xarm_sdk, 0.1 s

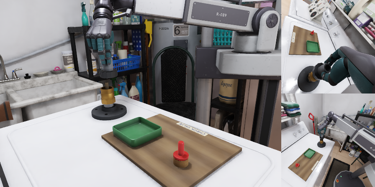R 440 -526 189, 1 0 -100, 99 16 1, 25, tips 16 24 122, 23 63 123, 6 63 123, -8 28 68, -17 30 59. Camera 1085 -270 287, -93 -21 -30, -21 98 -4
arm.set_servo_cartesian([439.8, -525.6, 189.3, 179.7, 0.3, 99.5])
arm.set_gripper_position(224)
arm.move_thumb(15.5, 23.7, 121.8)
arm.move_index(23.4, 63.4, 123.0)
arm.move_middle(6.1, 63.1, 122.9)
arm.move_ring(-7.8, 28.1, 67.6)
arm.move_little(-16.6, 29.9, 58.7)

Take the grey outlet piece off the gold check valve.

arm.set_servo_cartesian([429.6, -482.7, 196.2, 179.7, 0.2, 99.5])
arm.set_gripper_position(87)
arm.move_thumb(17.5, 51.7, 111.8)
arm.move_index(21.4, 49.4, 119.0)
arm.move_middle(5.1, 48.1, 116.9)
arm.move_ring(-7.9, 27.7, 65.3)
arm.move_little(-16.6, 30.9, 57.7)
